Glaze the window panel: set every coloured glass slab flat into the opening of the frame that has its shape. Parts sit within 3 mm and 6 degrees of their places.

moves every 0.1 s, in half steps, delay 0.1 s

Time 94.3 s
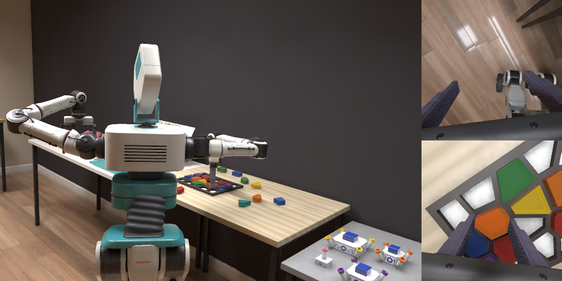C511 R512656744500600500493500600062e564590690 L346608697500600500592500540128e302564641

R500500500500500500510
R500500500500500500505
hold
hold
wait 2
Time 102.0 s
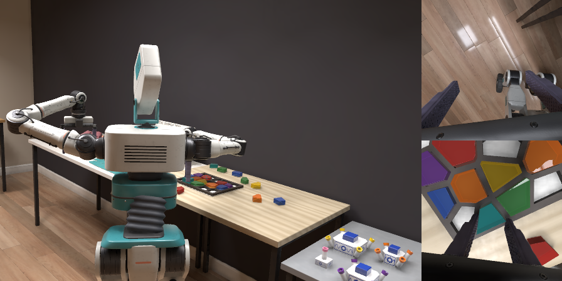C511 R477654756500600500516500401050e541594716 L346608697500600500592500540128e302564641

R500508500
R500508500
R500508500
R500508500
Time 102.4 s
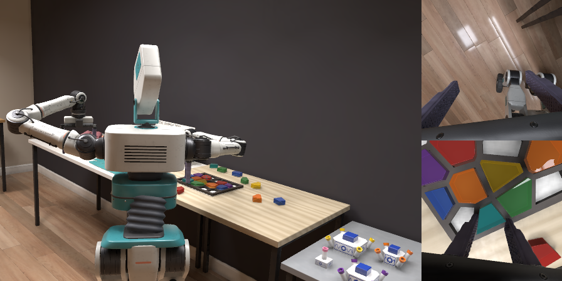C511 R477656756500600500516500401050e541595716 L346608697500600500592500540128e302564641

hold
hold
R500500500
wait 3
R500500500500500500523
hold
hold
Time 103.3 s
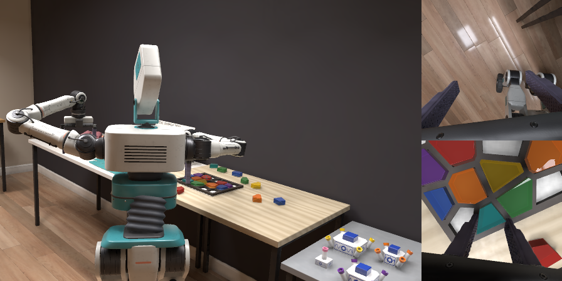C511 R477656756500600500516500401050e541595716 L346608697500600500592500540128e302564641

hold
hold
hold
R500492500
R500474500
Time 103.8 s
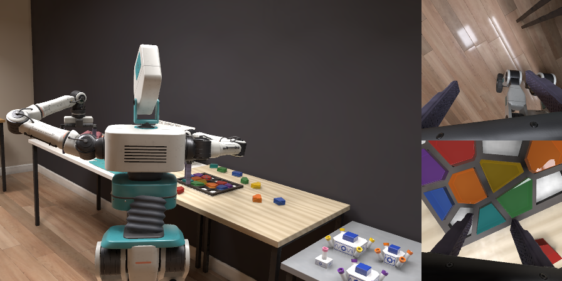C511 R477656756500600500516500401073e541595716 L346608697500600500592500540128e302564641

R499462497500502500500
R497466492500506500500
R494474478499516497500
R485482453498532499500
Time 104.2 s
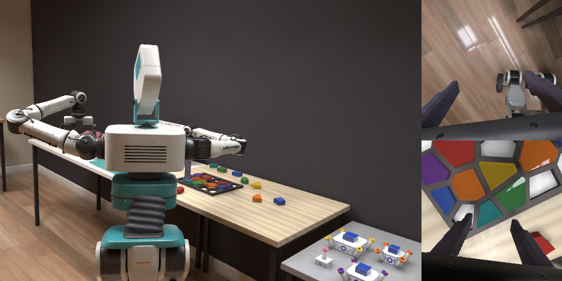C511 R477649755500600500512500401073e541593716 L346608697500600500592500540128e302564641

R475488427500550500500
R471494411500562500500
R471502406500566500500
R473510413500560500500
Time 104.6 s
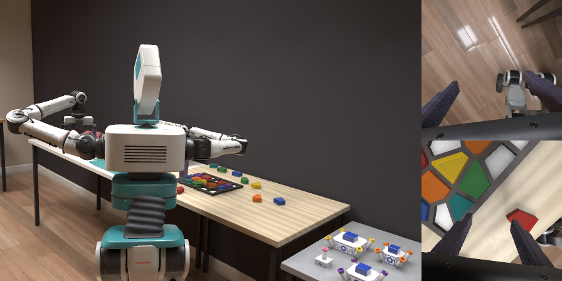C511 R472647739500600501474501403073e542592716 L346608697500600500592500540128e302564641

R478518431497548501500
R485524457497530501500
R492524482497514501500
R498514495
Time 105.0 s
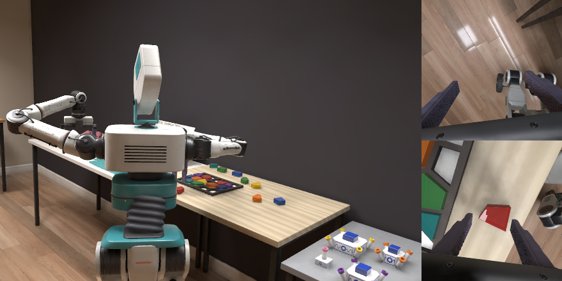C511 R468651726500600500446500416073e541595716 L346608697500600500592500540128e302564641

R501504498500502500500
hold
hold
R499506502
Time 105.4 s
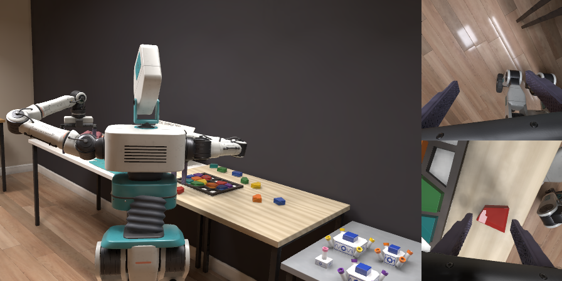C511 R467652726500600500445500417073e541596716 L346608697500600500592500540128e302564641

R499514502
R500520500498498499500
R500520500
R499516502
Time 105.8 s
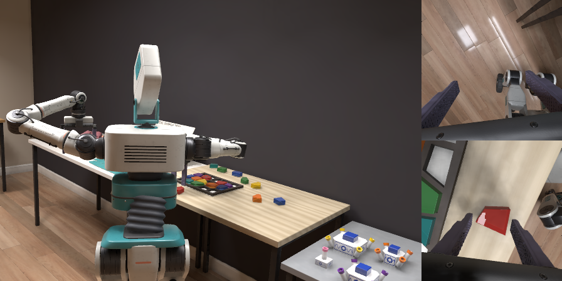C511 R467656726501600499446500416073e541597716 L346608697500600500592500540128e302564641

R500512500
hold
R500502500
hold
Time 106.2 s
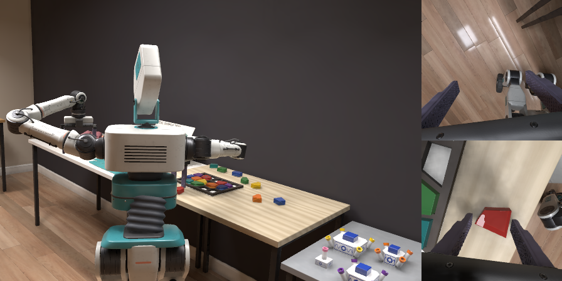C511 R467658726500600499446500416073e541598715 L346608697500600500592500540128e302564641

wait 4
R499500497
hold
hold
hold
R500500500500500500482
hold
hold
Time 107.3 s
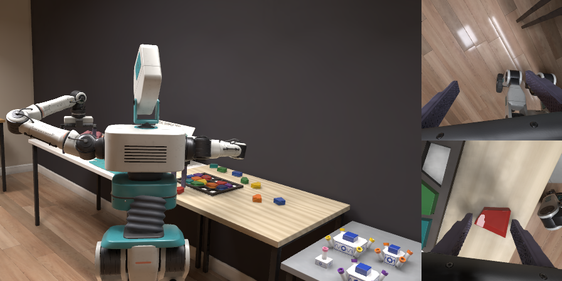C511 R467658726500600499446500416073e541598715 L346608697500600500592500540128e302564641

hold
hold
hold
R500490500500500500492
R500470500
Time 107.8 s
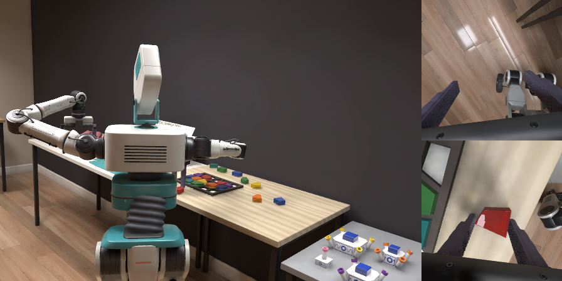C511 R467657725500600499446500416062e541598715 L346608697500600500592500540128e302564641

R503454503500502500500
R510448508500506500500
R529454518500520500500e525470486
R555462535500536500500
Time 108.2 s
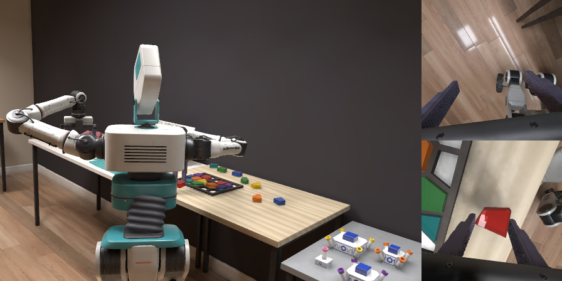C511 R469648727500600500443500418062e541595716 L346608697500600500592500540128e302564641

R579474549500550500500
R596486561500560500500
R605494566501566498500
R606498569501568498500
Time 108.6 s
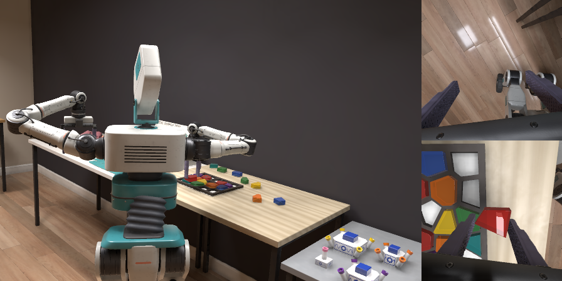C511 R487643738499600499415499447062e552590707 L346608697500600500592500540128e302564641

R606500569501568498500
R606500569501566498500
R606500569503566499500
R607500567503566499500
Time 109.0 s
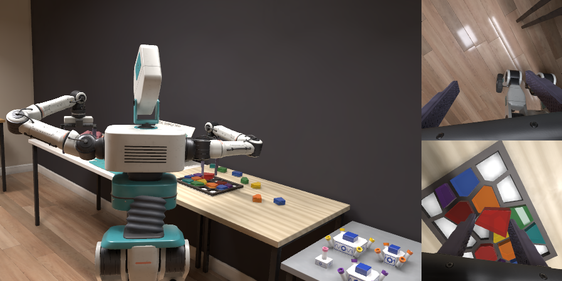C511 R510643753500600499400499496062e558590699 L346608697500600500592500540128e302564641

R599502564501562498500
R587508557501556498500
R563514543502542496500e495498507
R535518525502524496500e497498503
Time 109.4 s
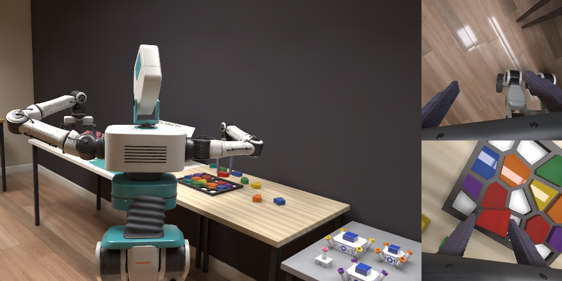C511 R532645767499600499409500542062e559589698 L346608697500600500592500540128e302564641

R514524512501510498500e500500500
R503534503
R499530502
hold
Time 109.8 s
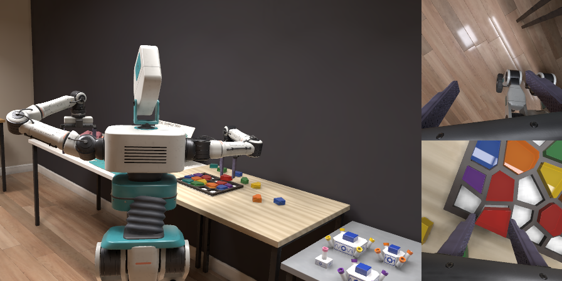C511 R534651768500600499412501547062e559590698 L346608697500600500592500540128e302564641

hold
hold
R500502500502500501500
R501506498
R501510498
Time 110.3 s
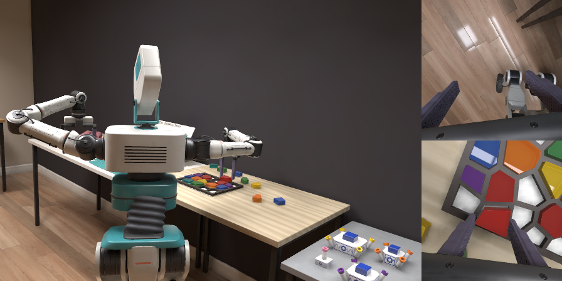C511 R534652769500600500411500546062e559590698 L346608697500600500592500540128e302564641

R500510500
R500510500
R498510499
R498510499
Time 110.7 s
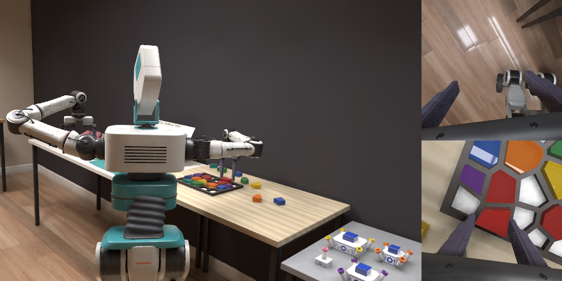C511 R534654768500600500411500547062e559591698 L346608697500600500592500540128e302564641

R500510500
R500508500
hold
hold
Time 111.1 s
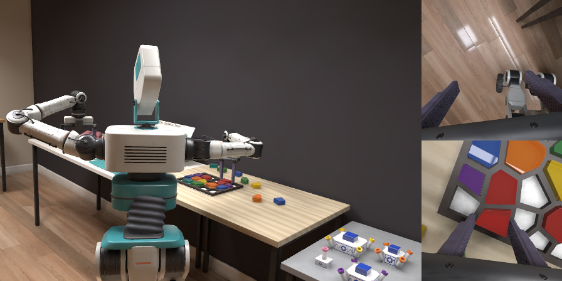C511 R534656768500600500411500546062e559592698 L346608697500600500592500540128e302564641

R500502500500500500510
R500502500500500500505
hold
hold
hold
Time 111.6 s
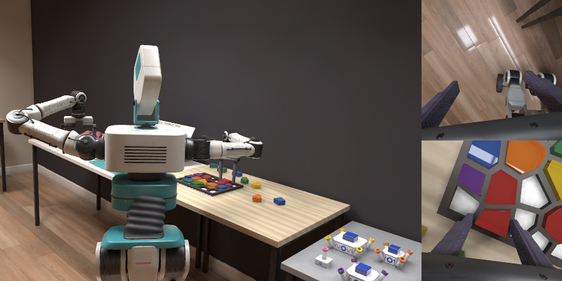C511 R534657768500600500411500546067e559592698 L346608697500600500592500540128e302564641

hold
R500488500
R500468500
R504458502500498500500
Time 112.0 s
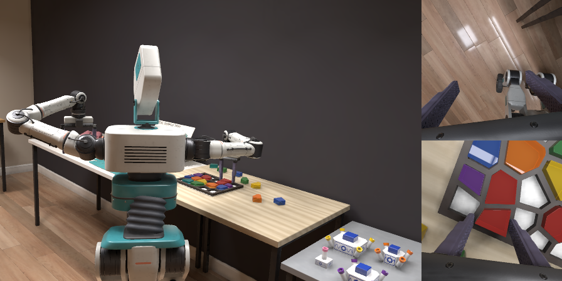C511 R534655768500600500411500546067e559591698 L346608697500600500592500540128e302564641

R509466504500494500500
R523478512500484500500
R545484522500470500500
R566490533500456500500
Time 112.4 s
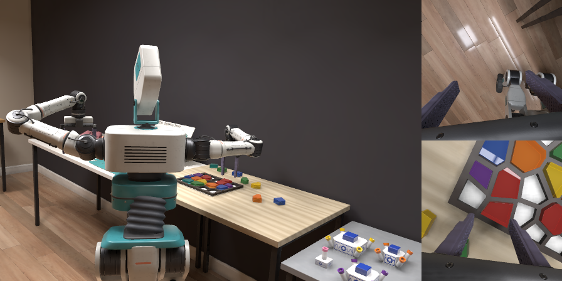C511 R538648770500600500408500538067e559590698 L346608697500600500592500540128e302564641

R581496539500446500500
R581502539501446498500
R574512536501452498500
R556520527501462498500
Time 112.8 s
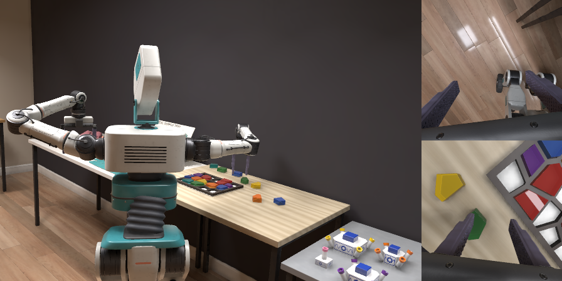C511 R556648779499600500400499497067e554589705 L346608697500600500592500540128e302564641

R534524516501478498500
R516520509501490498500
R505510504
hold
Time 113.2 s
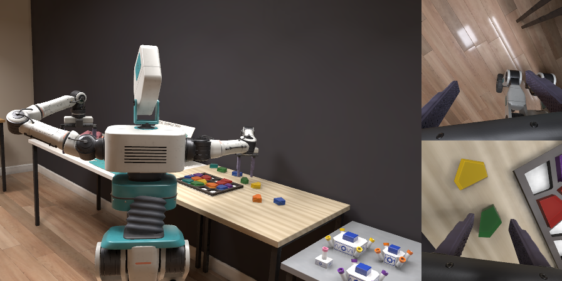C511 R561652781500600499401500486067e551590707 L346608697500600500592500540128e302564641

hold
hold
R500508500
R500516500503500499500
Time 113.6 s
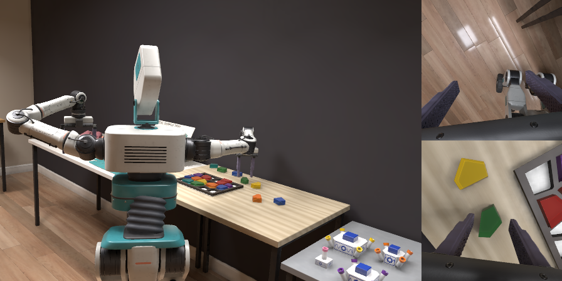C511 R560653782500600500401500486067e551590707 L346608697500600500592500540128e302564641

R500520500
R501518498
R500514500
R500510500
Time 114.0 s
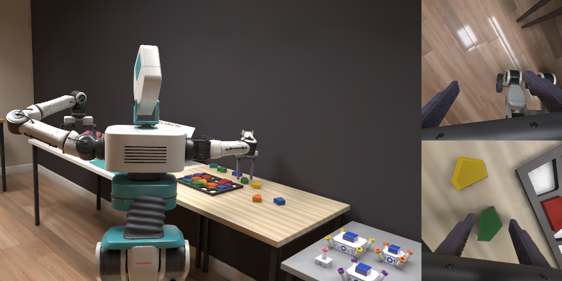C511 R560656781501600501401501486067e552591706 L346608697500600500592500540128e302564641

R500506500
hold
hold
R500500500500500500470
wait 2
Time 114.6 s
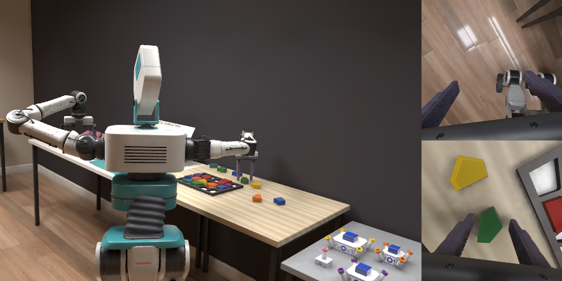C511 R560657781501600501401501486067e552592706 L346608697500600500592500540128e302564641

hold
hold
hold
R500496500
R500478500500500500492
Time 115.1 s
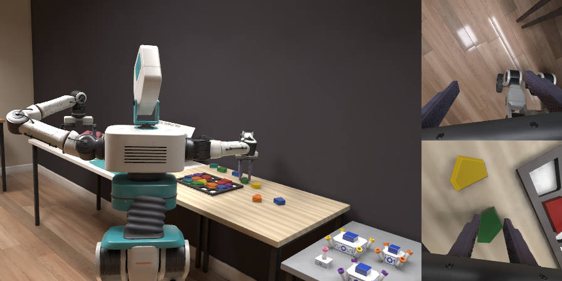C511 R560657781500600501401501486044e552592706 L346608697500600500592500540128e302564641

R498460499
R492450499500504500500
R479450498497510501500
R450456495497522501500
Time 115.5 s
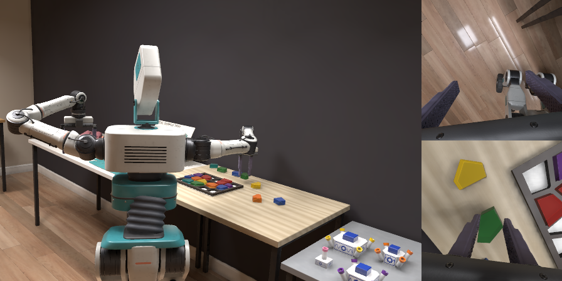C511 R558647781500600500400500490044e552588707 L346608697500600500592500540128e302564641

R419466491500538500500
R395480488500550500500
R380492486499556502500
R376498486499560502500
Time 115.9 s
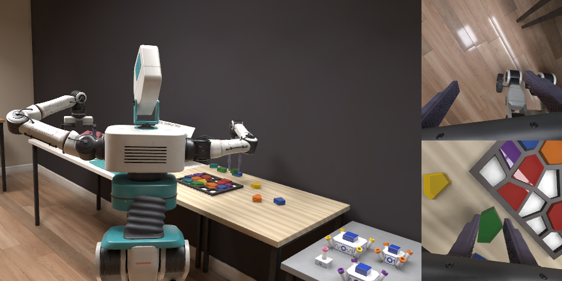C511 R541643779501600500402501519044e553588706 L346608697500600500592500540128e302564641

R375500484499562502500
R375500484499562502500e474502526
R374500486500562500500e469500528
R376500486500560500500
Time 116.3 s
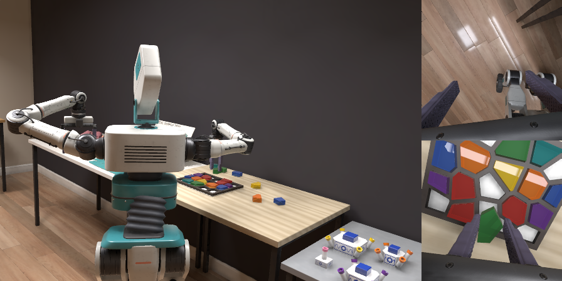C511 R510643775501600500424500565044e547589711 L346608697500600500592500540128e302564641

R376500486499560502500
R376498486499562502500
R379502485500560500500
R391506486500554500500
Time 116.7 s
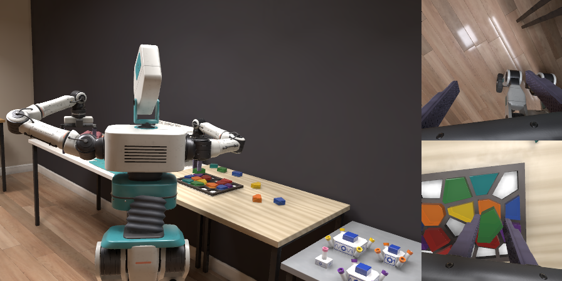C511 R483643772501600500460500592044e535591720 L346608697500600500592500540128e302564641

R409512489500546500500
R442516494501530503500
R471522497501516503500
R490530498
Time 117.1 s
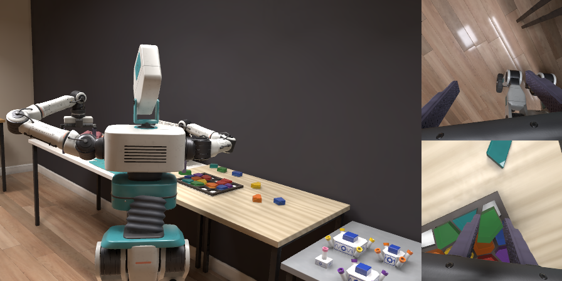C511 R469647770500600500483500599044e527593724 L346608697500600500592500540128e302564641

R497534501
R500522500
hold
hold
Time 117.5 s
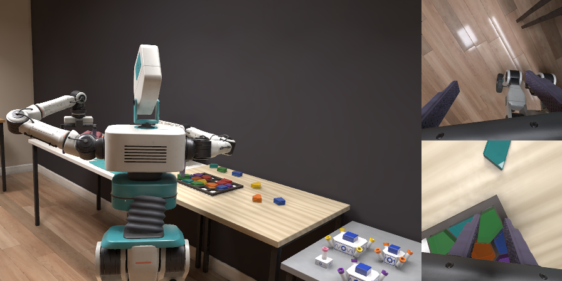C511 R469651770500600500483500599044e527595724 L346608697500600500592500540128e302564641

hold
R502500501499500497500
R502504501499502497500
R502506501499502497500
R502510501
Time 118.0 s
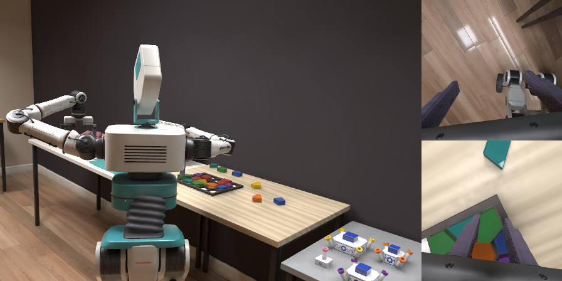C511 R469652770501600500484500599044e526595724 L346608697500600500592500540128e302564641

R500510500
R500508500
R499504502
R501506503
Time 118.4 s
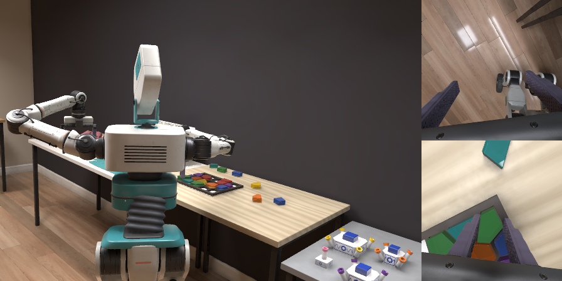C511 R469654770501600500484501599044e526596724 L346608697500600500592500540128e302564641

R502508501
R502510501
R499508502
hold
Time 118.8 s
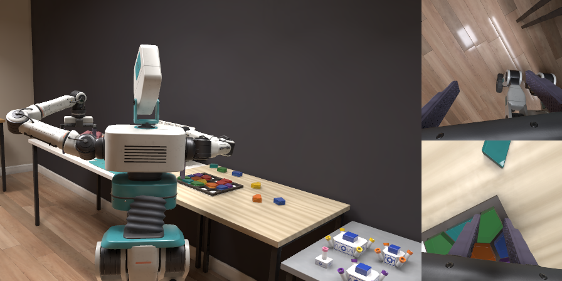C511 R469656770502600499484501599044e526597724 L346608697500600500592500540128e302564641

hold
R499502502500500500510
R499502502500500500503
hold
hold
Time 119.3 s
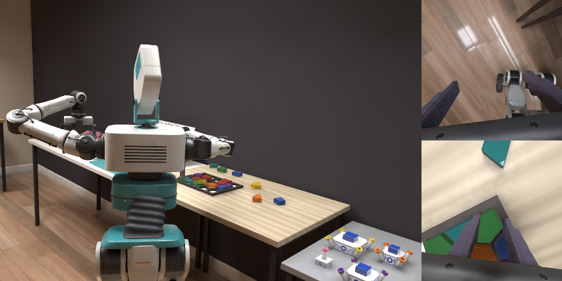C511 R469656771501600499484501599054e526597724 L346608697500600500592500540128e302564641

R501498498
R500486500
R500476500502500501500
R500474500501500503500
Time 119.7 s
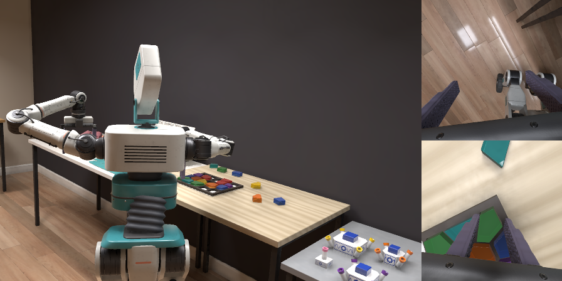C511 R469655771502600499484501599047e526597724 L346608697500600500592500540128e302564641

R498476499501498503500
R496478500500492500500
R488480497500480500500
R474484494500458500500
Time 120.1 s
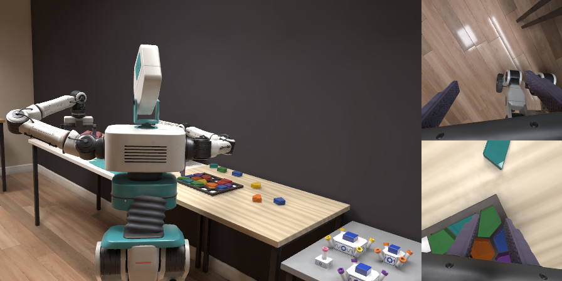C511 R468649771501600500480500598047e526594725 L346608697500600500592500540128e302564641

R462490493500436500500
R454494492500420500500
R450498490500412500500
R448500490500410500500
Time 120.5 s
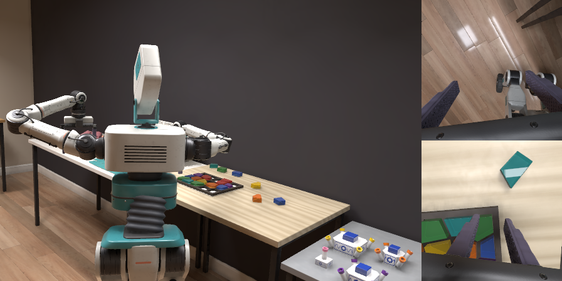C511 R461647769500600500441500581047e521593727 L346608697500600500592500540128e302564641

R448500490500410500500
R448500490500410500500
R448502490500408500500
R447502492500408500500
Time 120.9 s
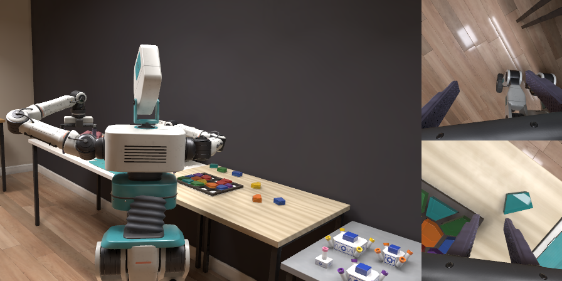C511 R448647767501600500402501517047e511592730 L346608697500600500592500540128e302564641

R449504492499414502500
R455510493499424502500
R466518493500440500500
R480524496500462500500
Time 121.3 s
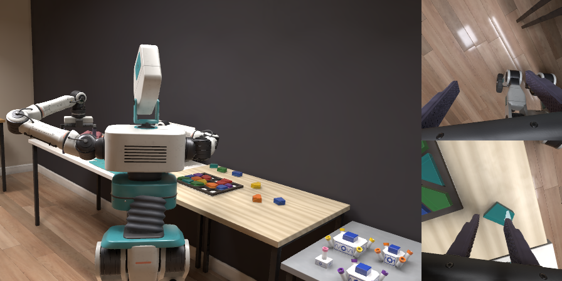C511 R439648765500600500407500463047e505591731 L346608697500600500592500540128e302564641

R490522498500482500500
R498512499
hold
hold
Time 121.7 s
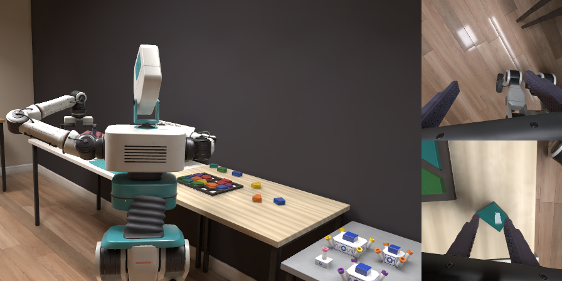C511 R436652764501600500416500446047e502593731 L346608697500600500592500540128e302564641

R500502500500500500533
R499504502
R499508502
R499508502499500502500
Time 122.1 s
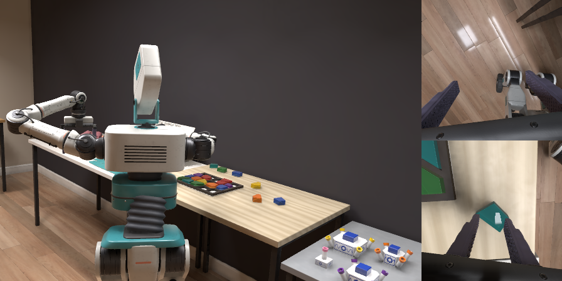C511 R436653765501600500416500446048e502593731 L346608697500600500592500540128e302564641

R499508502
R500510500
R500514500
R500516500
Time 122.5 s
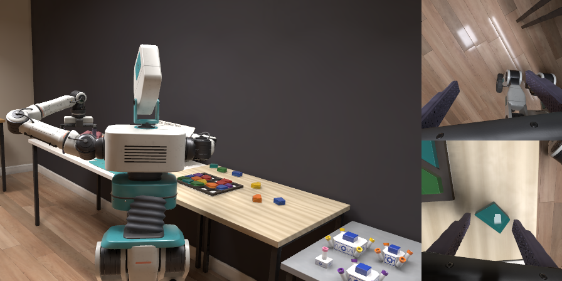C511 R436655765500600500416500446080e503595731 L346608697500600500592500540128e302564641

R500514500
R500510500
hold
hold
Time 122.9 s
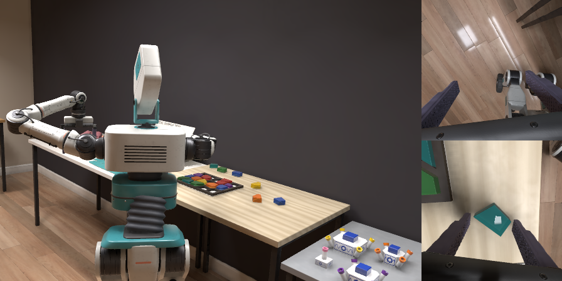C511 R436658765500600500416500446080e503596731 L346608697500600500592500540128e302564641

hold
R500500500500500500482
hold
hold
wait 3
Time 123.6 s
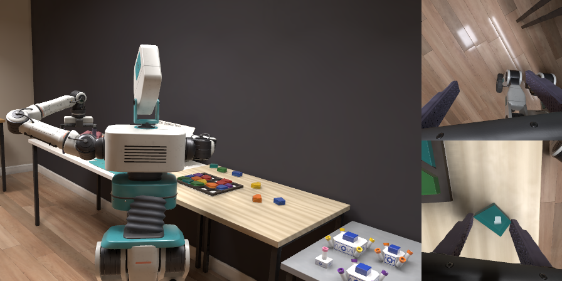C511 R436658765500600500416500446070e503596731 L346608697500600500592500540128e302564641

R500488500
R500468500
R503452499500496500500
R510448496501490498500
R529454486501472498500
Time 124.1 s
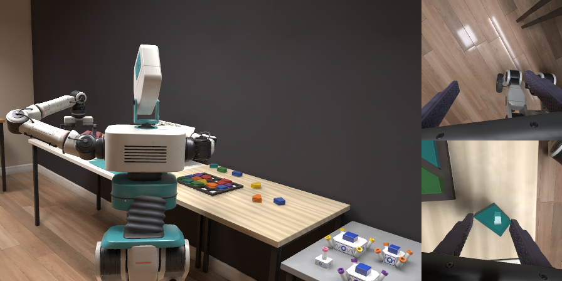C511 R436652765500600500416500445070e503593731 L346608697500600500592500540128e302564641

R552462473500444500500
R575474464499422502500
R591486457497406501500
R599494454498396499500
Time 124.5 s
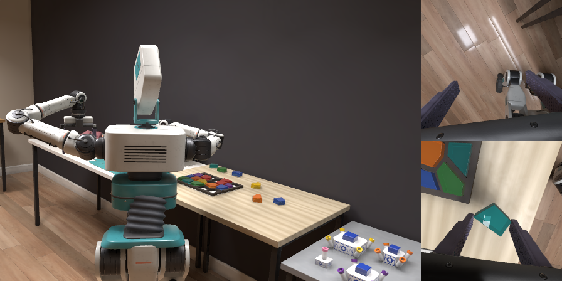C511 R447644760500600501443501418070e515590729 L346608697500600500592500540128e302564641

R599498452499394497500
R602500451499394497500
R602502451496394498500
R602502451496394498500
